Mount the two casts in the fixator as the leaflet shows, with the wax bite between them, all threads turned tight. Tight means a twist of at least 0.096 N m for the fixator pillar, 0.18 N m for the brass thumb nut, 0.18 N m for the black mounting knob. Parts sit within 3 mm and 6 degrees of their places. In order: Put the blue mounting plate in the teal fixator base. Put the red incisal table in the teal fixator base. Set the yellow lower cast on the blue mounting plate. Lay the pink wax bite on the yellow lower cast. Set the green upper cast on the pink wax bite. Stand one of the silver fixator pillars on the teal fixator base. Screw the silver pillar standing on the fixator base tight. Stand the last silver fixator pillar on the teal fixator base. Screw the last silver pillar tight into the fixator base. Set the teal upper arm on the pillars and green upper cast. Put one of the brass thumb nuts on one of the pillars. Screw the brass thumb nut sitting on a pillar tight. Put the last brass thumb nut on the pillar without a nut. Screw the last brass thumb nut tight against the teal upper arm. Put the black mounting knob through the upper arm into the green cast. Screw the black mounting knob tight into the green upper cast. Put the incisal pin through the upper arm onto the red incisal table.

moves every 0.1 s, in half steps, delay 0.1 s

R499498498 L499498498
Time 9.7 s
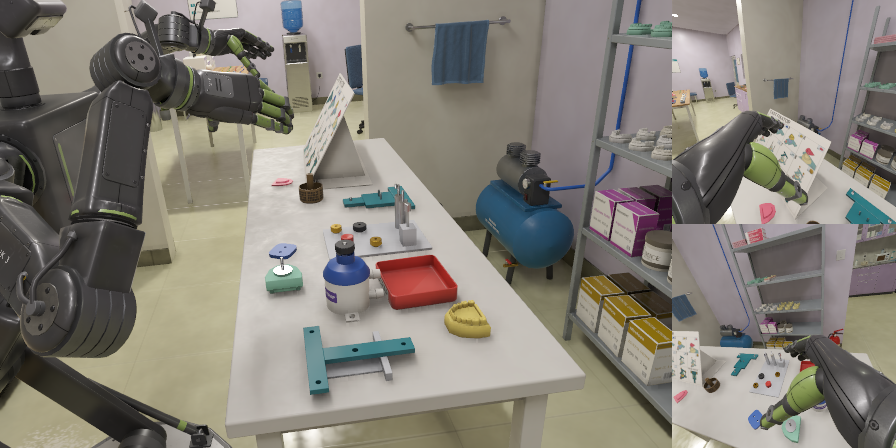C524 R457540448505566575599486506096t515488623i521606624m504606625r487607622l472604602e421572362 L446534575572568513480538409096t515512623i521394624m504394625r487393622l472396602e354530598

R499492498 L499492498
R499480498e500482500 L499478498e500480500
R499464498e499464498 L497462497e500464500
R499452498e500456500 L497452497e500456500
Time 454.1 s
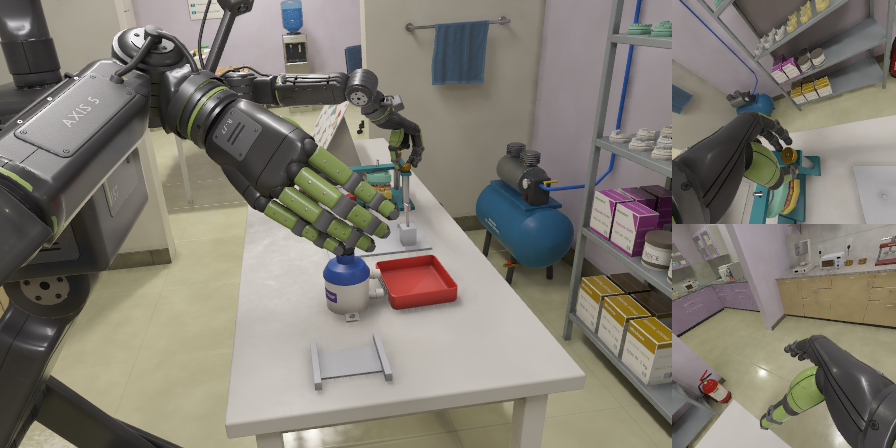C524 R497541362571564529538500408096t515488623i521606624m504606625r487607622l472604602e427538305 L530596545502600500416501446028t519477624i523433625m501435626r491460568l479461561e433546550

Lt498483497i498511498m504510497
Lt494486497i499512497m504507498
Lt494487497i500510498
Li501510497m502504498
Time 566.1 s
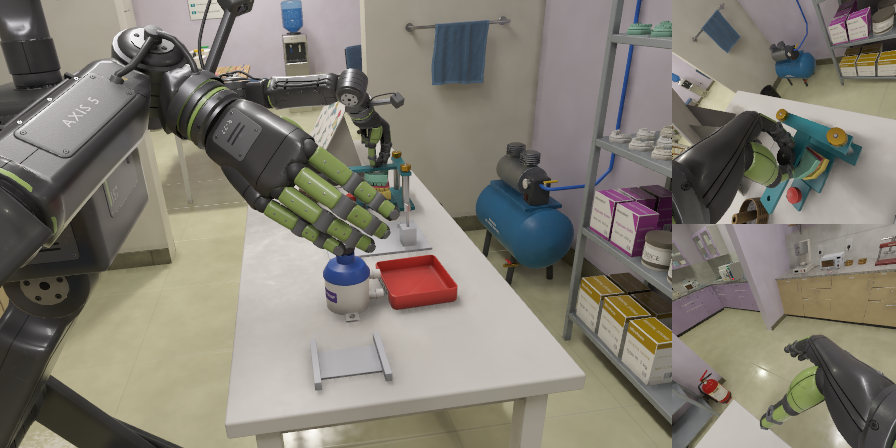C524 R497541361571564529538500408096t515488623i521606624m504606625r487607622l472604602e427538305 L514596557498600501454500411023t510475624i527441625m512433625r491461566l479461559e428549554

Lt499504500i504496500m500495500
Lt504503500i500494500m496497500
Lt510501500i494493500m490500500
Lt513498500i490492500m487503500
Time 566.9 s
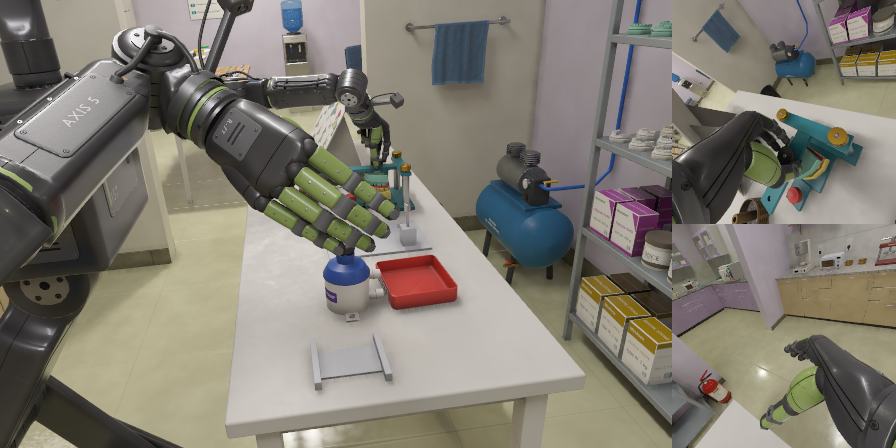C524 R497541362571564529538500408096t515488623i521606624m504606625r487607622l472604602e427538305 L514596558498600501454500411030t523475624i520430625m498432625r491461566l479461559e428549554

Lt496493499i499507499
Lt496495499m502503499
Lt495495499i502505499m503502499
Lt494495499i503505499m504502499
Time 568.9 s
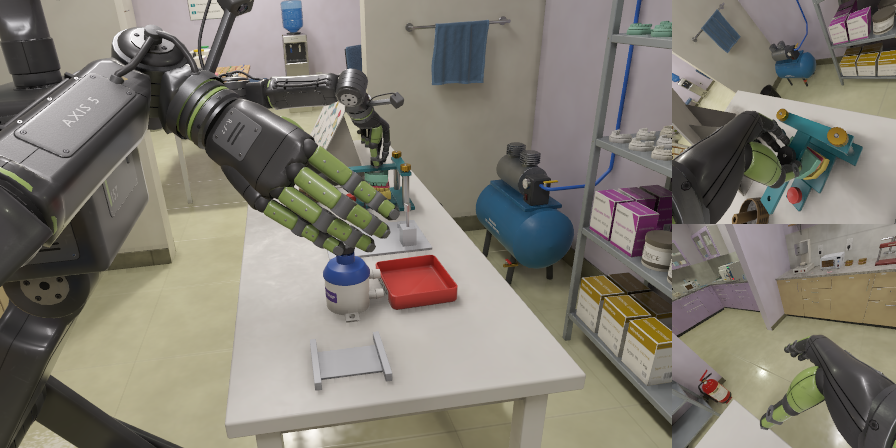C524 R497541362571564529538500408096t515488623i521606624m504606625r487607622l472604602e427538305 L514596558498600501454500411028t523475624i520430625m498433625r491461566l479461559e428549554

Lt496494499m503504499
Lt495495499i501505499m503503499
Lt494495499i503505499m504502499
Lt493494498i504506499m504502499
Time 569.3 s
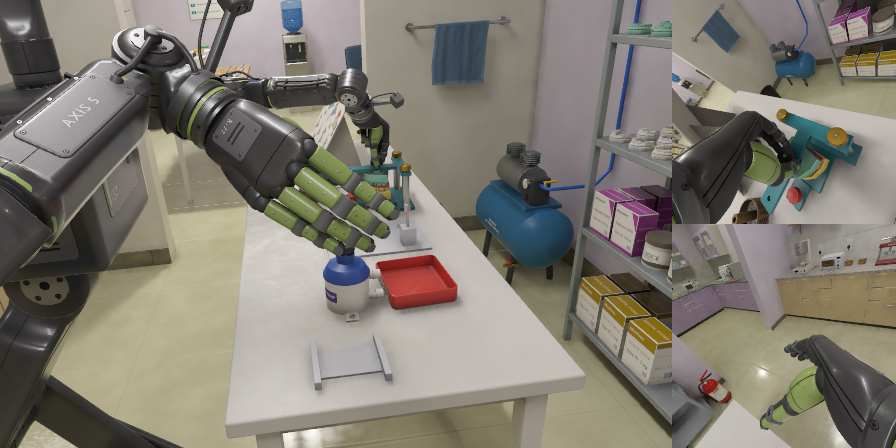C524 R497541362571564529538500408096t515488623i521606624m504606625r487607622l472604602e427538305 L514596558498600501454500411024t521473624i518434625m501435625r491461566l479461559e428549554

Lt493494498i504507499m505502499
Lt493493498i504507499m505503498
Lt493492498i503507499m505503498
Lt494492498i502506499m504503498
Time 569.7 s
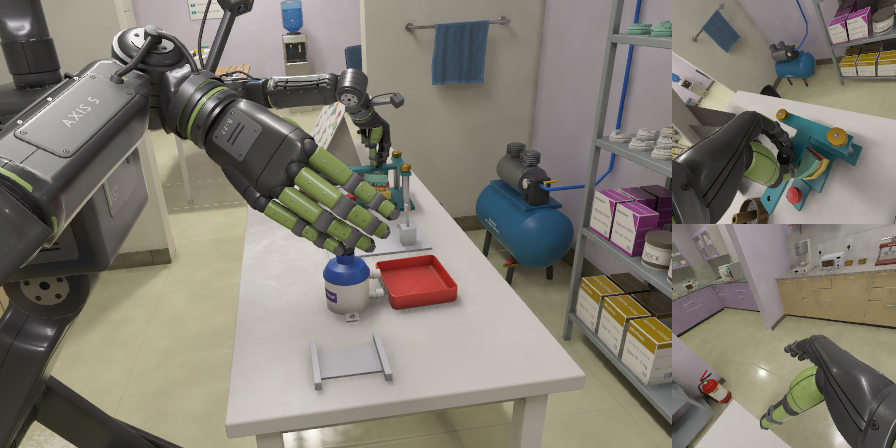C524 R497541362571564529538500408096t515488623i521606624m504606625r487607622l472604602e427538305 L514596557498600501454500411024t514475624i525438625m507433625r491461566l479461559e428549554

Li501505499m503504499
Lt498501500i503499500m502498500
Lt498504500i505497500m501495500
Lt500504500i503496500m499496500
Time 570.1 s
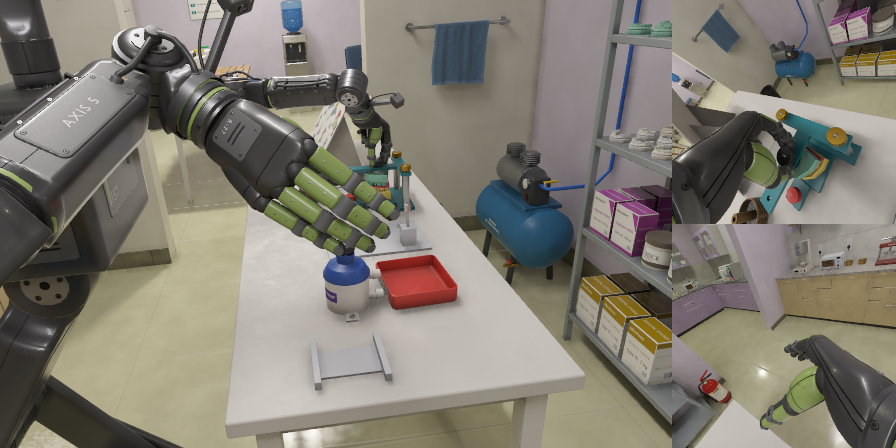C524 R497541361571564529538500408096t515488623i521606624m504606625r487607622l472604602e427538305 L514596557498600501454500411023t509475624i528441625m513432625r491461566l479461559e428549554

Lt505503500i499494500m494498500
Lt511500500i493492500m490501500
Lt513498500i490492500m488503500
Lt510496500i491495500m491504500
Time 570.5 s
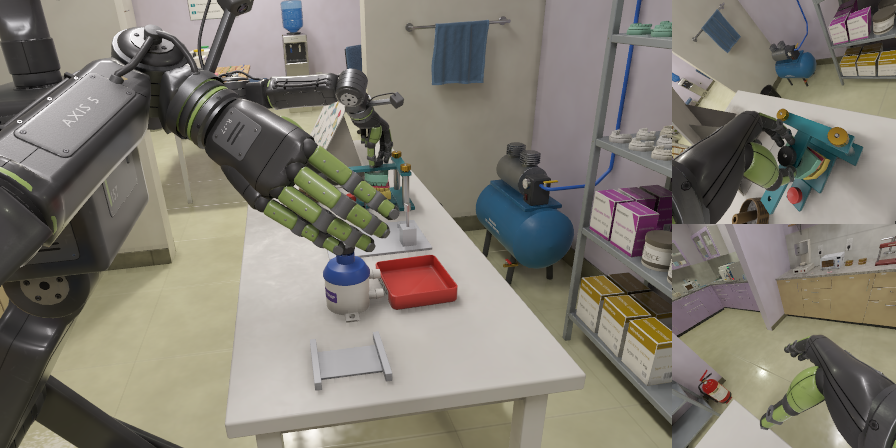C524 R497541362571564529538500408096t515488623i521606624m504606625r487607622l472604602e427538305 L514596558498600501454500411033t514479624i528434625m507428625r491461566l479461559e428549554

Lt504494500i495500500m496505500
Lt499492499i497505500m501507499
Lt497491499i498507500m503507499
Lt496494499i499506499
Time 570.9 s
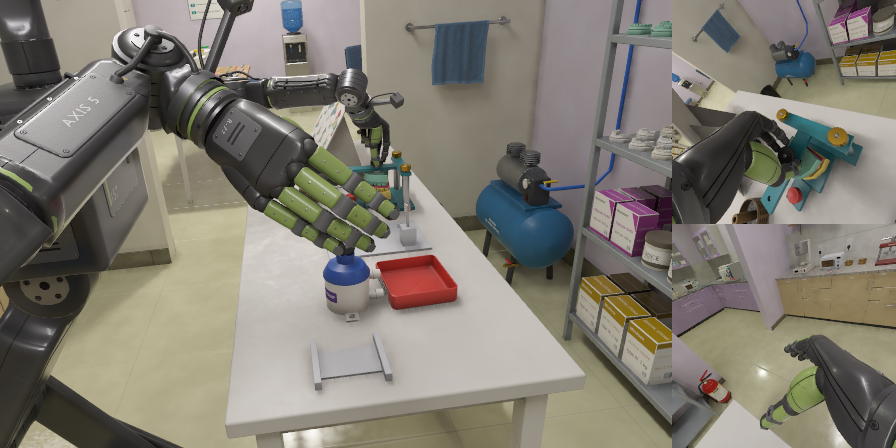C524 R497541362571564529538500408096t515488623i521606624m504606625r487607622l472604602e427538305 L514596558498600501454500411025t522473624i519432625m499434625r491461566l479461559e428549554

Lt496495499i501505499m502503499
Lt495495499i502505499m503502499
Lt494495498i503505499m504502499
Lt493495498i504506499m505501499
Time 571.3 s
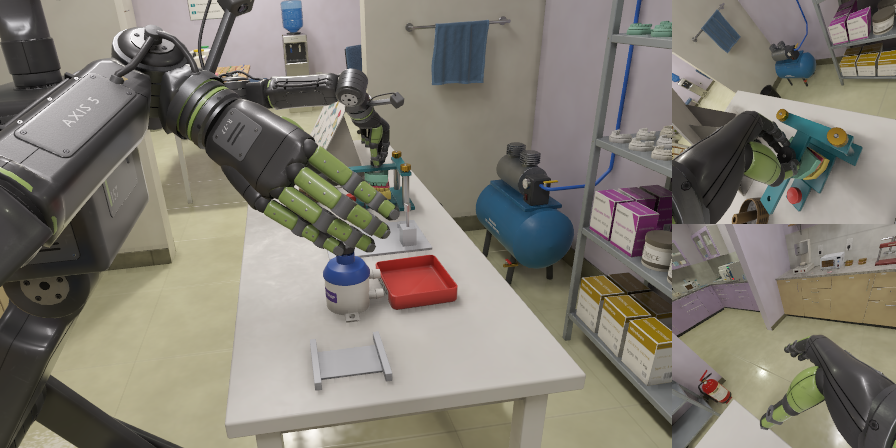C524 R497541362571564529538500408096t515488623i521606624m504606625r487607622l472604602e427538305 L514596557498600501454500411023t520473624i519435625m501435625r491461566l479461559e428549554

Lt492494498i504507499m506502499
Lt493493499i503507500m506502499
Lt494492499i502507500m505503499
Lt495492499i501506499
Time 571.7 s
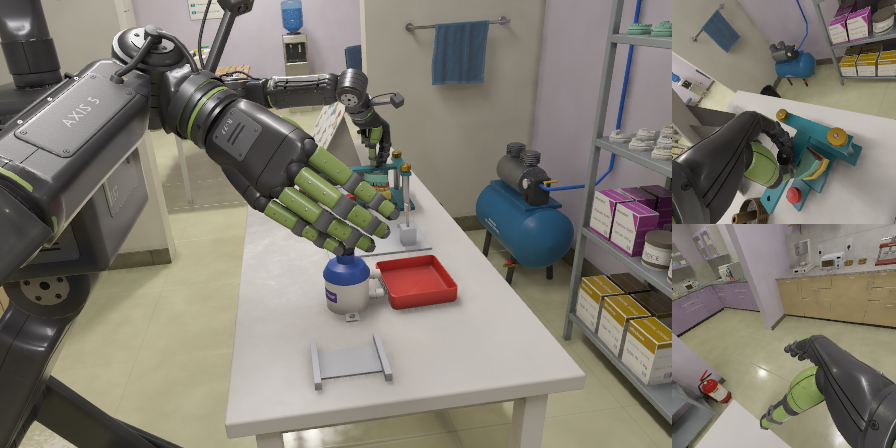C524 R497541362571564529538500408096t515488623i521606624m504606625r487607622l472604602e427538305 L514596557498600501454500411024t513475624i525439625m509433625r491461566l479461559e428549554

Lt497500500i503501500m502499500
Lt498503500i505498500m501496500
Lt499504500i505497500m500495500
Lt503503500i501495500m497497500
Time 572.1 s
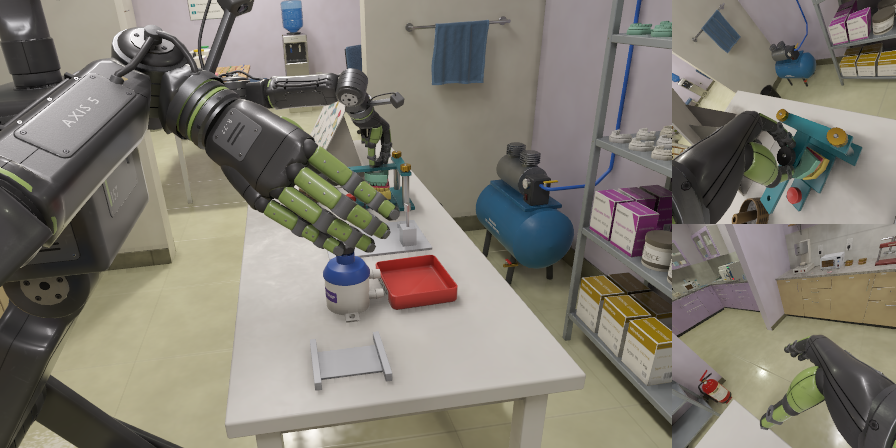C524 R497541362571564529538500408096t515488623i521606624m504606625r487607622l472604602e427538305 L514596557498600501454500411025t509476625i529441626m512431625r491461566l479461559e428549554

Lt508501500i495492500m492499500
Lt513499500i490491500m488502500
Lt512498500i490493500m489504500
Lt507496499i493499499m494505499
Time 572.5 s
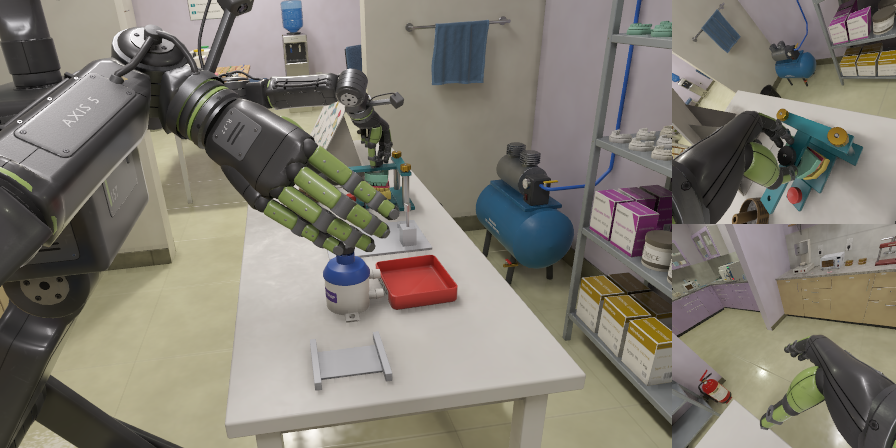C524 R497541362571564529538500408096t515488623i521606624m504606625r487607622l472604602e427538305 L514596558498600501454500411033t516478625i526432626m504428625r491461566l479461559e428549554

Lt501492498i496504499m499506499
Lt497490498i498507499m502507499
Lt495493499i499507499m503506499
Li500505500
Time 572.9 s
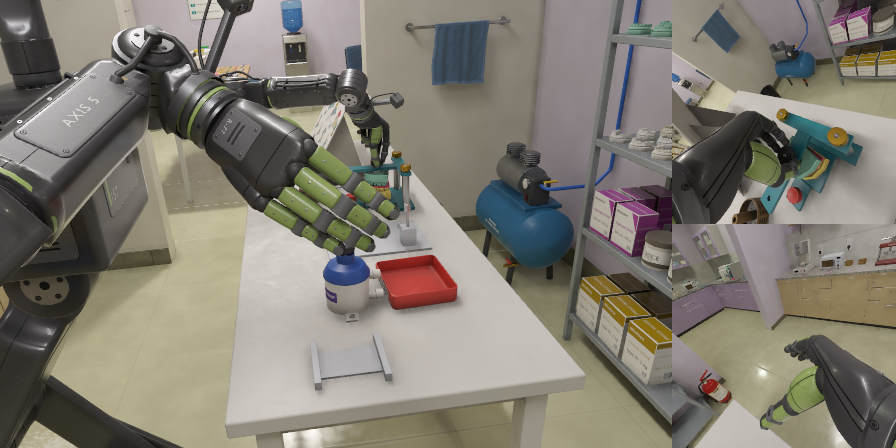C524 R497541362571564529538500408096t515488623i521606624m504606625r487607622l472604602e427538305 L514596558498600501454500411023t522472624i519433625m499435625r491461566l479461559e428549554

Lt495495499i501505499m503503499
Lt495495499i503505499m504502499
Lt493495499i504506499m505502499
Lt493494498i504507499m505502499
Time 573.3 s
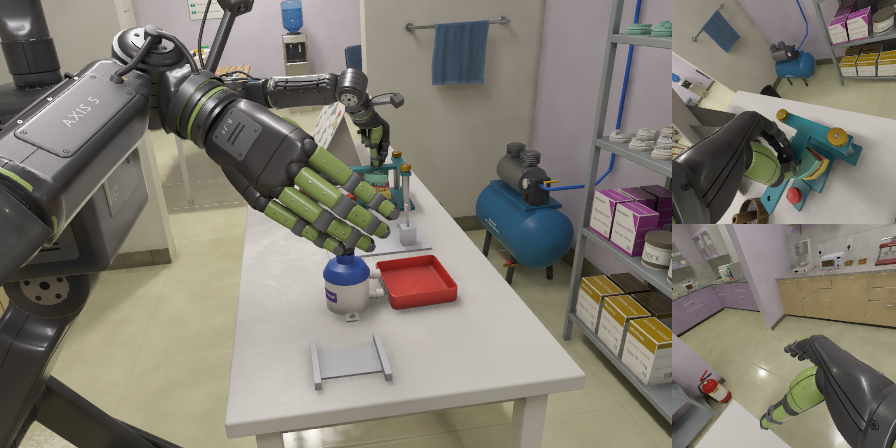C524 R497541362571564529538500408096t515488623i521606624m504606625r487607622l472604602e427538305 L514596558498600501454500411024t519473624i520434625m502435625r491461566l479461559e428549554

Lt493493498i504507499m505502499
Lt493493498i503507499m505503498
Li502507500m504503499
Lt496499500i502502500m503500500
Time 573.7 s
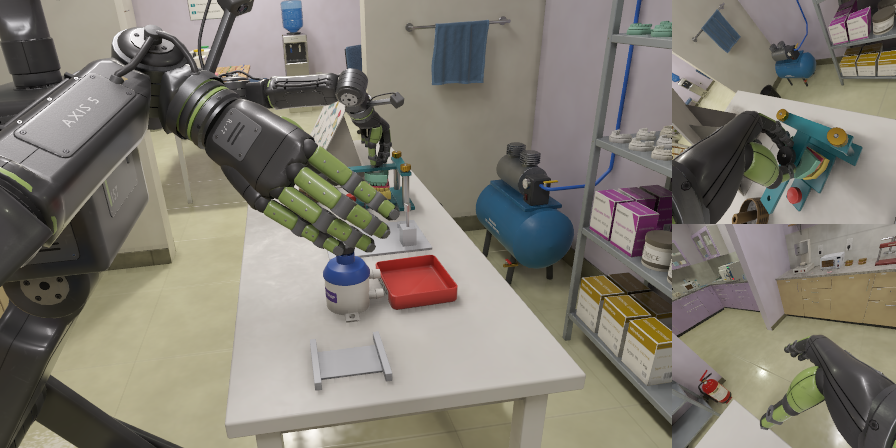C524 R497541362571564529538500408096t515488623i521606624m504606625r487607622l472604602e427538305 L514596557498600501454500411024t512475624i526439625m509432625r491461566l479461559e428549554

Lt498502500i503499500m502497500
Lt498503500i504497500m501495500
Lt501503500i502496500m498496500
Lt506502500i498494500m493499500
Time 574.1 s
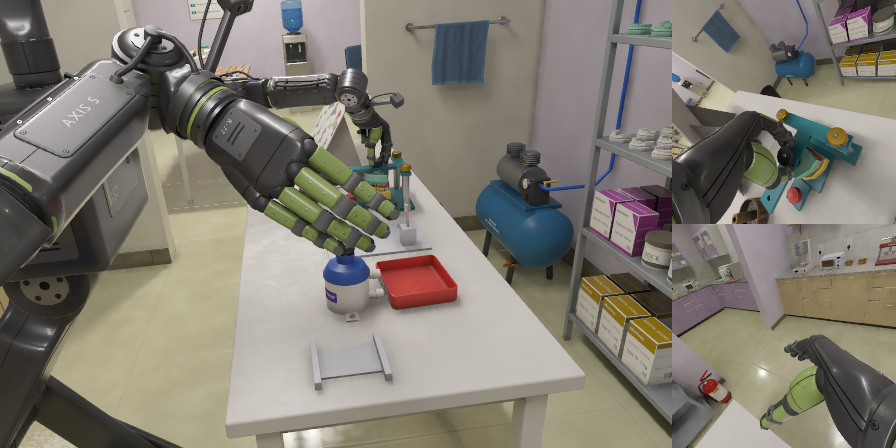C524 R497541362571564529538500408096t515488623i521606624m504606625r487607622l472604602e427538305 L514596557498600501454500411027t508477624i530439625m513429625r491461566l479461559e428549554

Lt512500500i492492500m489502500
Lt513498500i490493500m488504500
Lt509496500i492496500m492504500
Lt503494499i495502499m498505499
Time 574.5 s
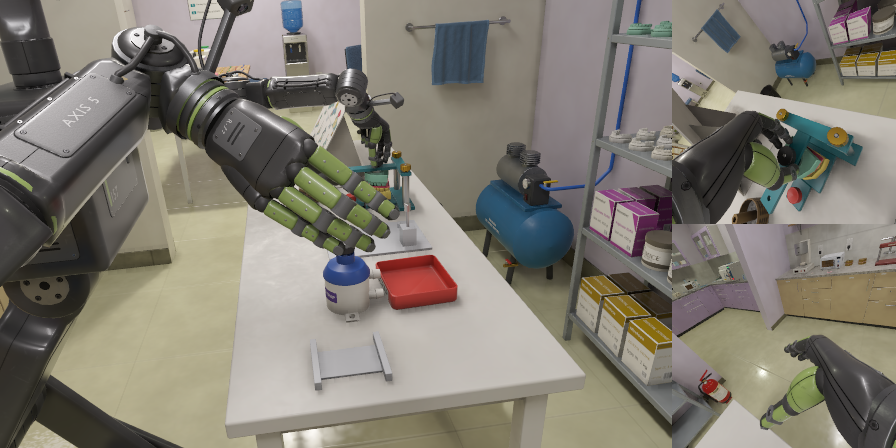C524 R497541362571564529538500408096t515488623i521606624m504606625r487607622l472604602e427538305 L514596558498600501454500411033t519478624i524431626m501429625r491461566l479461559e428549554

Lt498491499i497506499m502507499
Lt497491499i498507499m503507499
Lt496494499i500506499
Lt496495499i501505500m502503499
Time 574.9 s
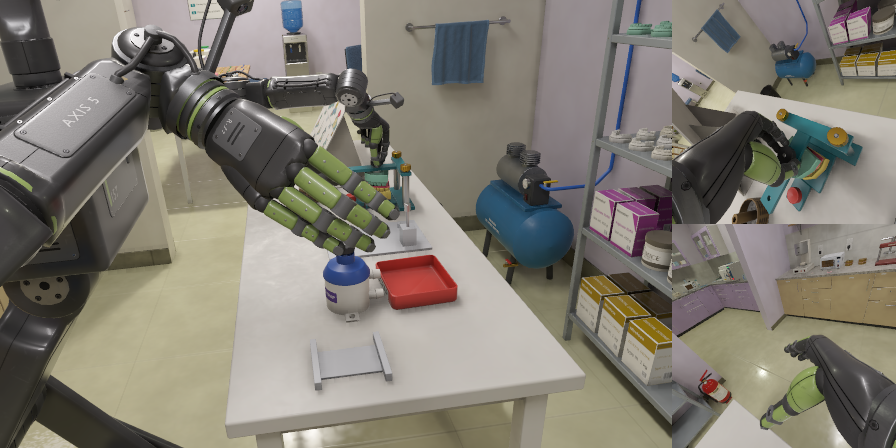C524 R497541362571564529538500408096t515488623i521606624m504606625r487607622l472604602e427538305 L514596558498600501454500411023t522472624i518433625m500435625r491461566l479461559e428549554

Lt495495499i503505500m503503499
Lt494495499i504506500m505502499
Lt492494499i504507499m505502499
Lt492493498i504507498m506502498
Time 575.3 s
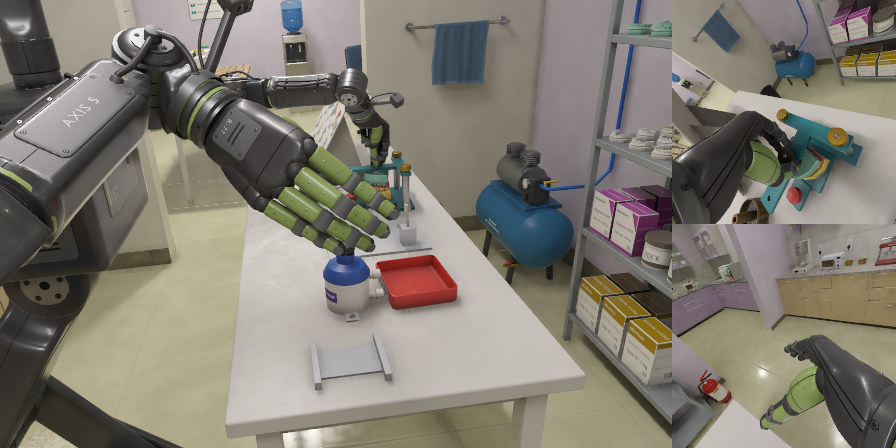C524 R497541362571564529538500408096t515488623i521606624m504606625r487607622l472604602e427538305 L514596558498600501454500411024t519474625i521435626m503434626r491461566l479461559e428549554

Lt493493498i503507498m505503498
Lt494492498i502507499m504504499
Lt496492498m503504499
Lt497501500i503500501m502499500
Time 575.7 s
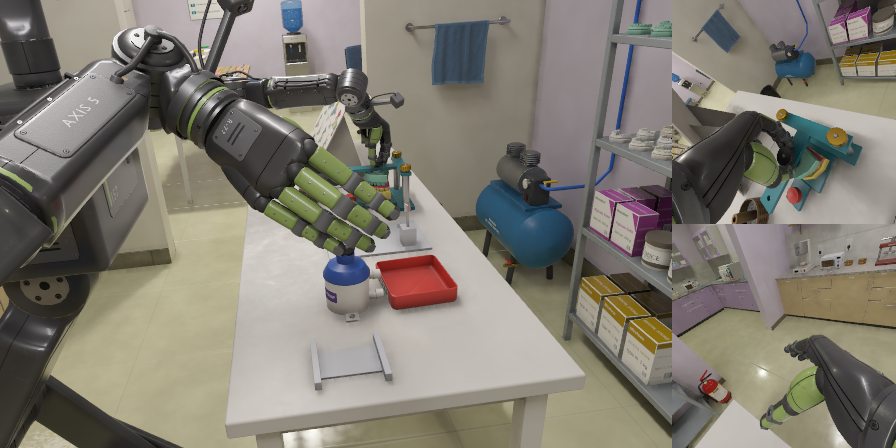C524 R497541362571564529538500408096t515488623i521606624m504606625r487607622l472604602e427538305 L514596557498600501454500411024t511475624i527440625m511432625r491461566l479461559e428549554

Lt498504500i505497500m501496500
Lt499504500i504496500m499496500
Lt504503500i500494500m495497500
Lt510501500i494492500m490500500
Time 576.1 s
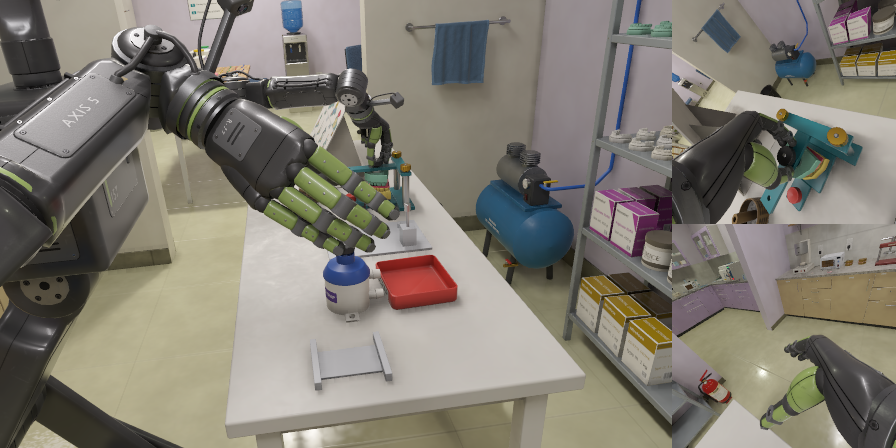C524 R497541362571564529538500408096t515488623i521606624m504606625r487607622l472604602e427538305 L514596558498600501454500411029t508478624i531439625m513429625r491461566l479461559e428549554

Lt513498500i490492500m488503500
Lt511496500i491495500m490505500
Lt505495499i494500499m496505499
Lt500492499i497504500m501506499
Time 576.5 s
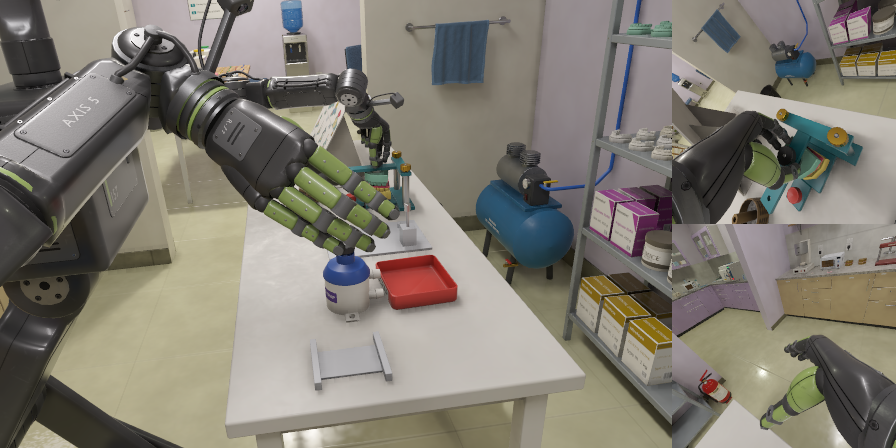C524 R497541362571564529538500408096t515488623i521606624m504606625r487607622l472604602e427538305 L514596558498600501454500411032t521477624i522430626m499430626r491461566l479461559e428549554

Lt498491499i498507500m503507499
Lt496493499
Lt496495499i500505499m502503499
Lt495495499i502505499m503503499
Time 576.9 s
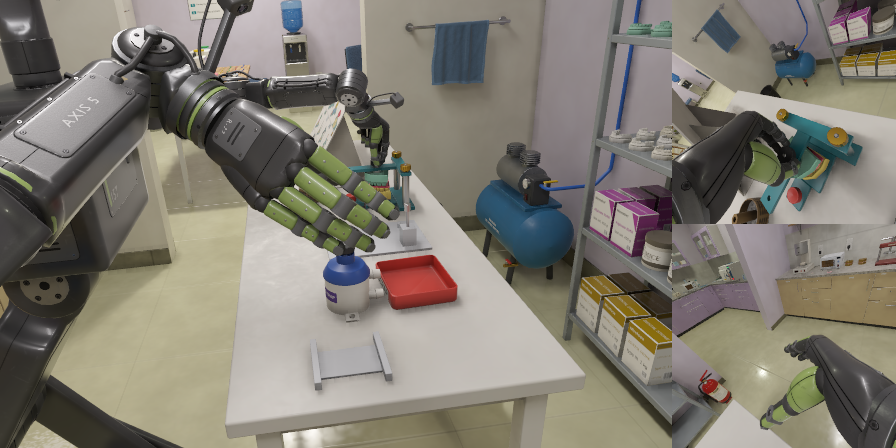C524 R497541362571564529538500408096t515488623i521606624m504606625r487607622l472604602e427538305 L514596558498600501454500411023t521472624i518434626m500435625r491461566l479461559e428549554

Lt494495499i503505499m504502499
Lt493494499i504506499m505502499
Lt493494498i504506499m505502499
Lt493493498i503507499m505503499
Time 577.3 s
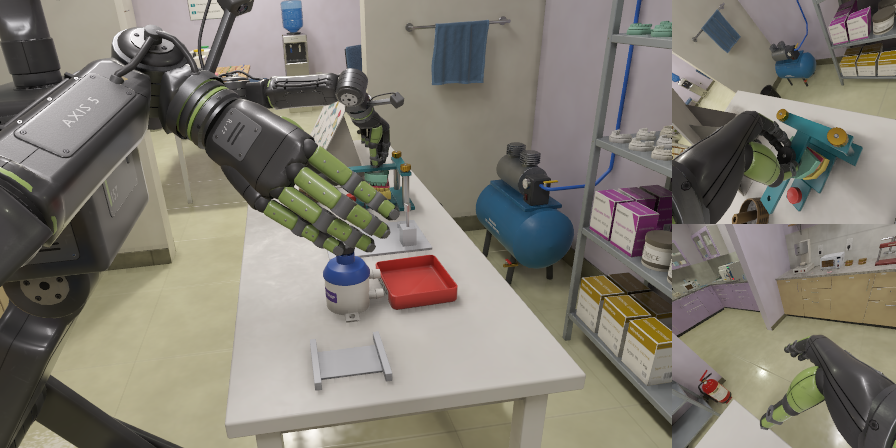C524 R497541362571564529538500408096t515488623i521606624m504606625r487607622l472604602e427538305 L514596557498600501454500411024t517474625i522436626m504434626r491461566l479461559e428549554

Lt494493498i502507499m505503498
Lt495492498i501506499
Lt497500500i503501500m503499500
Lt498503500i504498500m502496500
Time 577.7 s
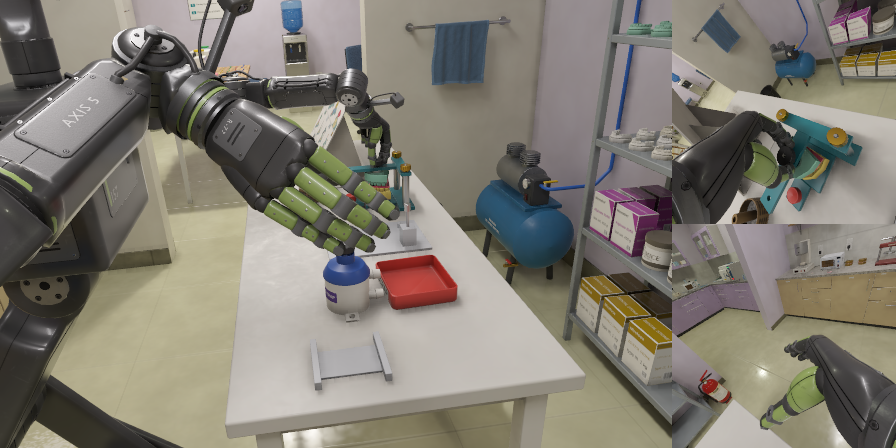C524 R497541362571564529538500408096t515488623i521606624m504606625r487607622l472604602e427538305 L514596557498600501454500411023t510474624i527441625m511432625r491461566l479461559e428549554

Lt498504500i505497500m501495500
Lt501503500i502496500m497497500
Lt507502500i496493500m492499500
Lt512499500i491492500m488502500
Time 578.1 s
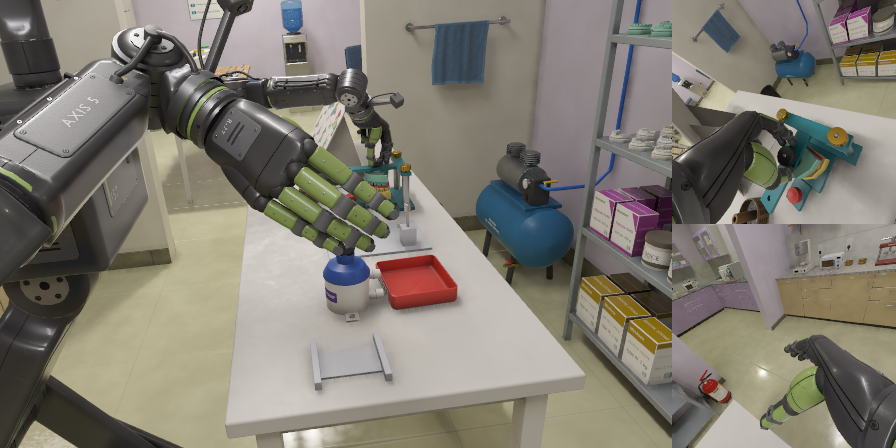C524 R497541362571564529538500408096t515488623i521606624m504606625r487607622l472604602e427538305 L514596558498600501454500411030t508478624i532438625m512428625r491461566l479461559e428549554

Lt513498500i490493500m489504500
Lt508496500i493497500m493505500
Lt502493499i496502499m499506499
Lt498491499i497506500m502507499
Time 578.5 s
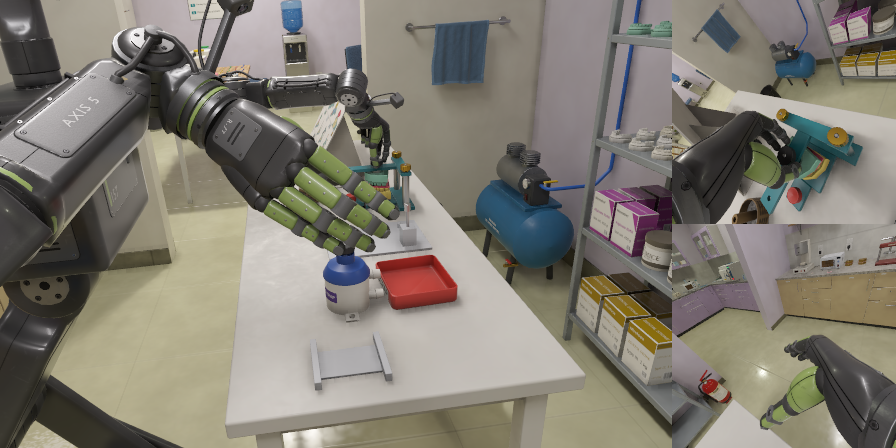C524 R497541362571564529538500408096t515488623i521606624m504606625r487607622l472604602e427538305 L514596558498600501454500411031t522477624i521430625m498431625r491461566l479461559e428549554

Lt497491499i498507500m503506499
Lt496494499i500506499
L497498500t495495499m503503499
Lt495495499i503505499m504502499
